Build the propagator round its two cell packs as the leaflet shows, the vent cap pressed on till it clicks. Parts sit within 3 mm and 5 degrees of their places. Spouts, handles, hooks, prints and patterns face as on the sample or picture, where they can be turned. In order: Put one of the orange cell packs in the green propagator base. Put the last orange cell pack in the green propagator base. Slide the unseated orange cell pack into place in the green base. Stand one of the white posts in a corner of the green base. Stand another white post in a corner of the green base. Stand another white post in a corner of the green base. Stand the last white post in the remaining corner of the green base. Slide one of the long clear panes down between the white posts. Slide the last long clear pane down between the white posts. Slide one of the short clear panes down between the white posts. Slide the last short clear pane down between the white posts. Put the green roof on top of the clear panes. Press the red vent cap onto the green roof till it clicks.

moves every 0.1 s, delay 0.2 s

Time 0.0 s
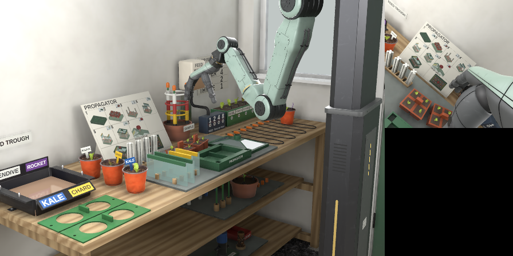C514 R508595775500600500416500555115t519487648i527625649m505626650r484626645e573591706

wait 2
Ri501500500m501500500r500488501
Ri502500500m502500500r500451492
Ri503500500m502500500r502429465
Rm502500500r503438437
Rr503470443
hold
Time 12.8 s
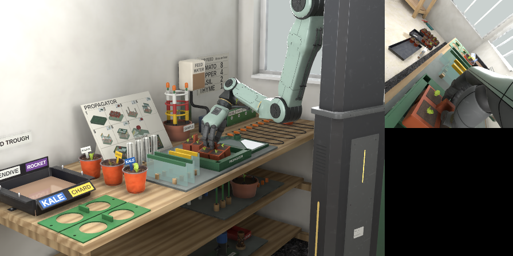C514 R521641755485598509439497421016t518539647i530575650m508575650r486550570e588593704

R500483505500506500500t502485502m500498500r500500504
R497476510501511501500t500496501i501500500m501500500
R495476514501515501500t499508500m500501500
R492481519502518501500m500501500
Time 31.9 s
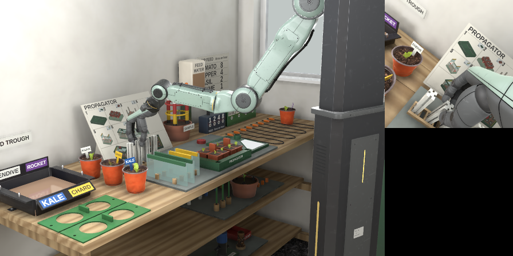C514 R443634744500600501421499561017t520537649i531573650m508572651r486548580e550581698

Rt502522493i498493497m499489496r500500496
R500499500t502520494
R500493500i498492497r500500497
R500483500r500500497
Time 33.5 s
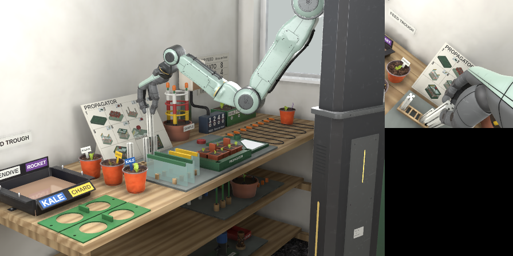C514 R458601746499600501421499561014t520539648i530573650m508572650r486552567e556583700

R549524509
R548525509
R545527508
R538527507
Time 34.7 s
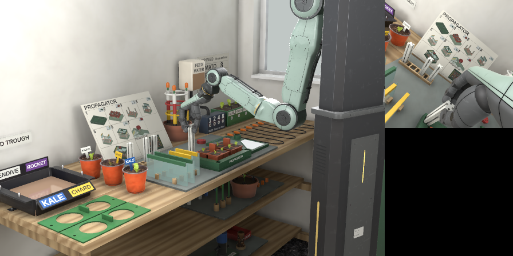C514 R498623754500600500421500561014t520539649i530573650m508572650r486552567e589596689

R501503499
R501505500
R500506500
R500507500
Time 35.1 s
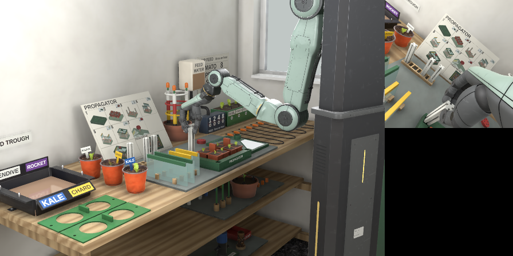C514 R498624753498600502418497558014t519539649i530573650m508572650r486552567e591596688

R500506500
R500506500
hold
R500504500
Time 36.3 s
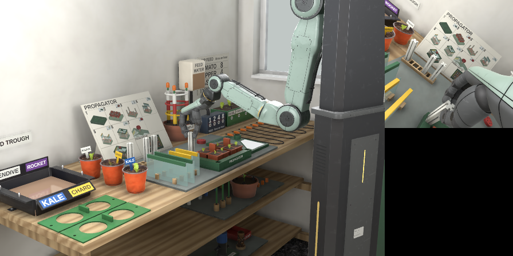C514 R498629753498600503419497558014t519539649i530573650m508572650r486552567e592596687

R501508499500500500500
R501508499
hold
hold
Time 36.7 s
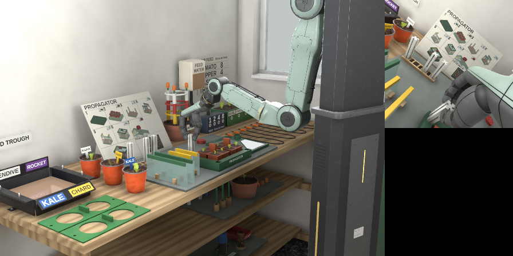C514 R498632753498600503419497559014t519539649i530573650m508572649r486552567e592596687

R500504500t500509498i500496499m500494498
R501501500t500501500i500500501m500500501
R500501500t500499500i500501500m500501500
R500500500
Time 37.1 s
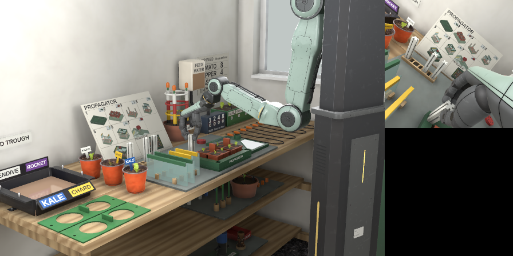C514 R498631753498600503419497559015t519538649i530573650m508572650r486552567e592596687

R500495500t500500499i500501499m500501499
R498487500t500500499i500502500m500501500
R491479500t500496500i500505500m500505500r500500501
R482474500t500491500i500508500m500509500r500498505
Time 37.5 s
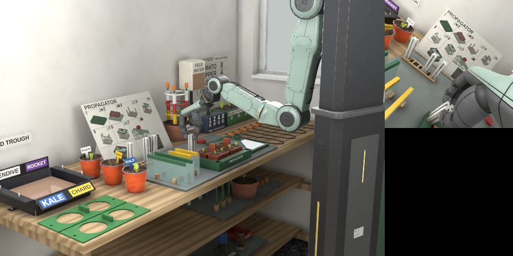C514 R498630753499600503419497559019t519536649i530574650m508574650r486552567e592596687

R470478500499501499500r500499506
R460486500t500496500r500499506
R453494500499501500500r500499507
R451500500499501500500
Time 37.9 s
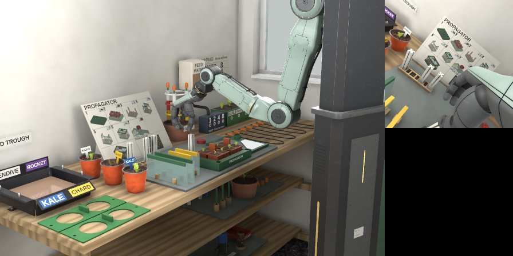C514 R488620753499600502420498560035t519528649i530582650m508582650r486550572e584595692

R451505500499501500500r500498505
R451507500
R454509499500501501500
R459510500
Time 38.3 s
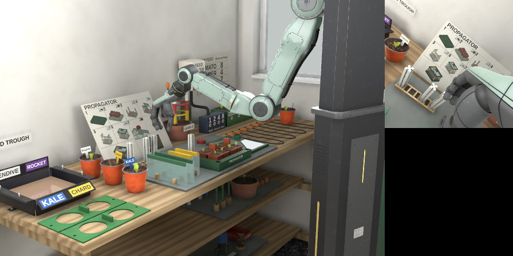C514 R467621753500600500421500561035t519529649i530583650m508583650r486549579e568589698

R472510500500501501500
R485508500
R495505500
hold
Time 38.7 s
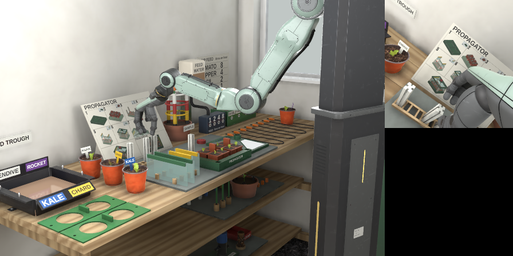C514 R451625753501600500422501562035t519529649i530583650m508583650r486548579e555583702

hold
R500501500500500500500
R500501500
R500501500
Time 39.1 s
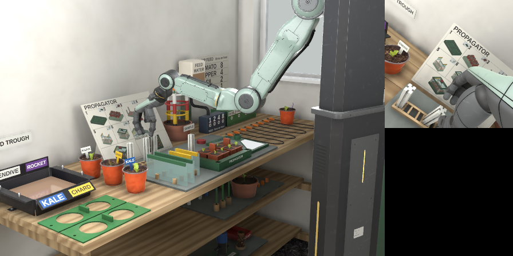C514 R450626753500600500422500562035t519529649i530583650m508583650r486548579e554582702

R500504500
R501509500500499500500t500502500m500499500
R500514500t500505500i500496500m500495500
R500516501
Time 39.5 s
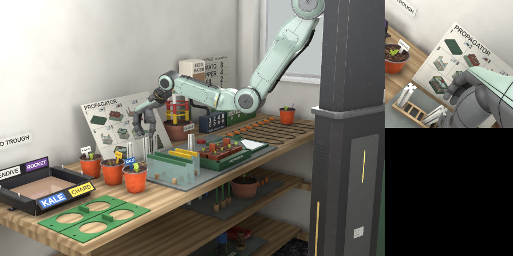C514 R450627753500600500421500562035t519529649i530583650m508583650r486548579e554582702

R500514500t500505500m500495500
R501510500t500504500i500496500m500495500
R501505500t500504500i500496500m500495500
Rt500504500i500496500m500495500
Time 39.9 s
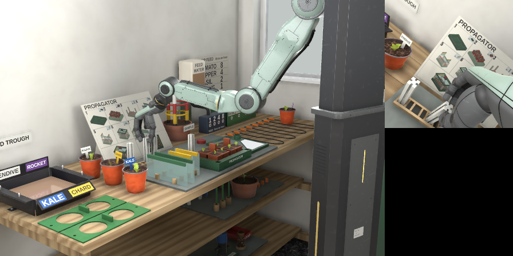C514 R450634753500600500421500561025t519535649i530579650m508577650r486548579e555582702

R500500500t500504500i500496500m500495500
Rt500499500i500496500m501500500
Rt500499500i500496500
Rt501508498i500498499m500497498r500500499
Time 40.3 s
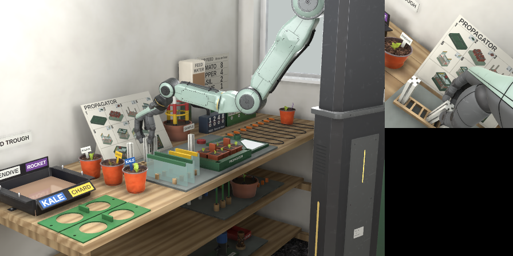C514 R450634753500600500421500561017t519537649i531574650m508573650r486548579e555583702

Rt502517495i499497498m499493497r500500497
Rt502522493i499494497m499490496r500500496
R500499500i499492498
R500493500t501518494r500500497
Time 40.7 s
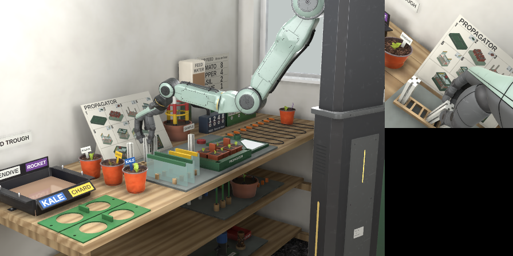C514 R450634753500600500421500561015t520539648i531574649m508573650r486548578e555583702

R500484500r500500497
R500472500i498492497r500500497
R500462500r500501497
R501453501r500501497
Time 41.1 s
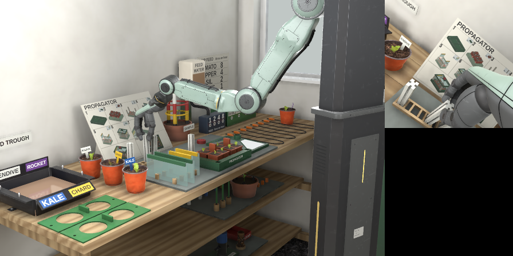C514 R450630753500600500421500561014t520540648i531573650m508573650r486548574e555583702

R503450502
R509452506r500501497
R517458510
R528468515
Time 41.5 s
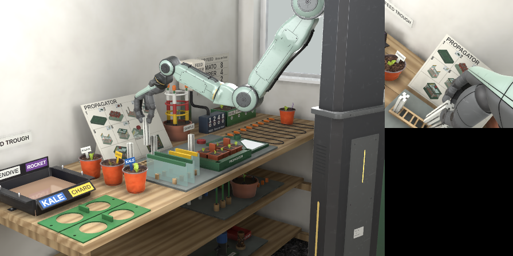C514 R451609753499600500421499561014t519540648i530573649m508573650r486549570e552581703

R537478520r500502499
R543489523499501499500
R546498525
R546506525
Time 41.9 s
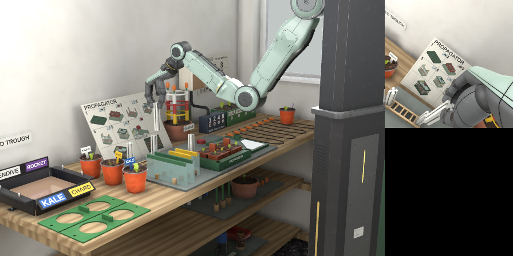C514 R465597761499600500421499561014t519540648i530573649m508573650r486551568e555581707

R546510524
R546513524
R545514524
R544515524500501500500
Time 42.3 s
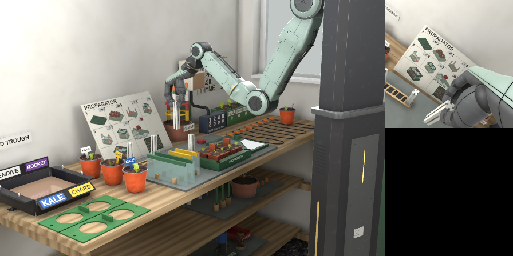C514 R485600771500600500421500562014t519540648i530573649m508573650r486552568e566586709

R544517523
R544518523500501499500
R543518523
R542519523
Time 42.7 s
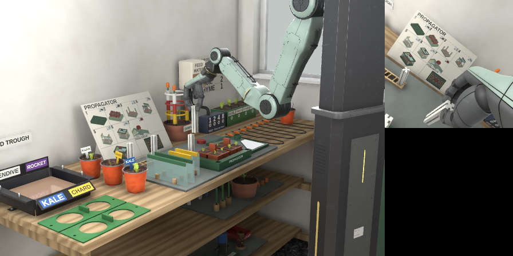C514 R504607782500600500422500563014t519540648i530573649m508573650r486552568e578590708

R542520522
R540522521
R535522518
R523519512500501500500
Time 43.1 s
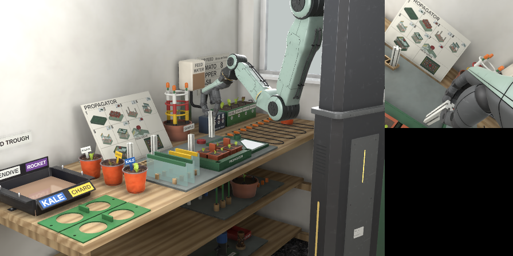C514 R523616792500600499422500563014t519540648i530573649m508573650r486552568e586592708

R512514506
R504507503
hold
hold
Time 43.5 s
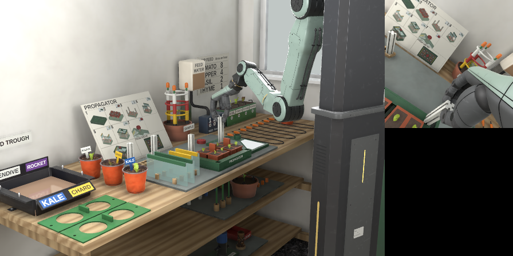C514 R532623797500600499423500563014t519540648i530573649m508573650r486552568e590592707

hold
Rt501517495m500489496r500500499
hold
R500500498502499500500
R501501498504499501500
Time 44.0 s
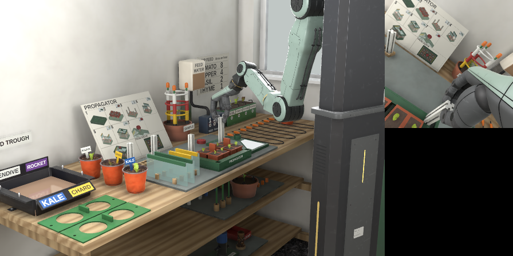C514 R532623797500600499423500564014t519539648i530573649m509573650r486552567e591593707

R501504498
R501505499
R500506500
R500507501
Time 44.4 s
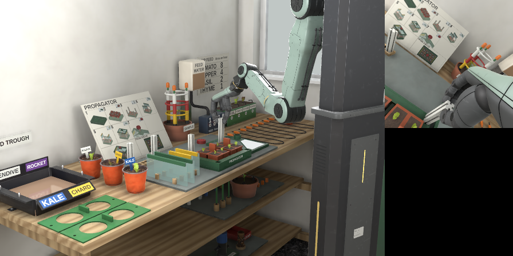C514 R532624796499600503422497563015t519539648i530573649m509573650r486552567e592593704

R500507500
R500509499
hold
hold
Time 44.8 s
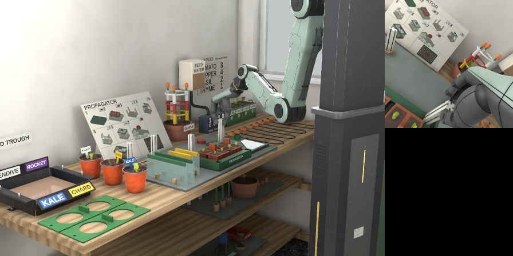C514 R532626797499600503422497563014t519539648i530573649m509572650r486552567e592593704

R500504499
R500500499
R500497499
R500494499
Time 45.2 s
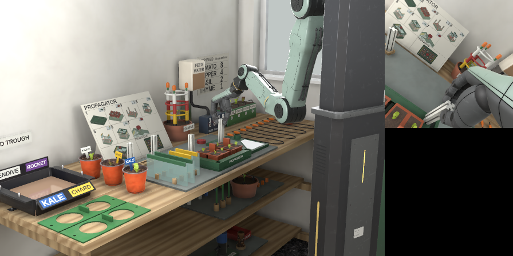C514 R532625797499600503422497563014t519539648i530572649m509572650r486552567e592593704

R500494500
hold
hold
hold
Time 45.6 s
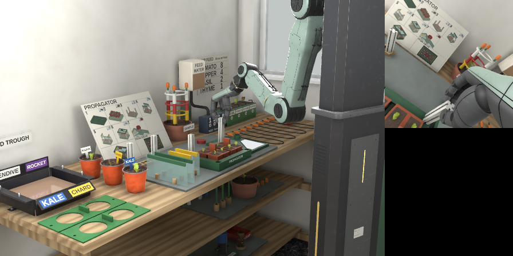C514 R532624796499600503422497563015t519539648i530573649m509573650r486552567e591593704

R499501500502500499500
R499501500503500498500
R500502499502500498500i500494498m498489495
R500504500
R500506500
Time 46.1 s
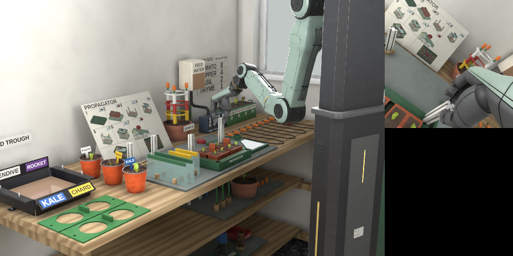C514 R532624797501600505422497563015t519539648i530573649m509573650r486552567e591593704

R500507500
R500507499
R500509499
hold
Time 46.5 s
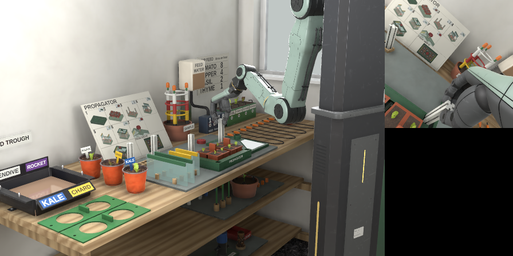C514 R532625797501600506422497563014t519539648i531573649m507572649r486552567e591594703

hold
R501504500
R501500500
R501497500
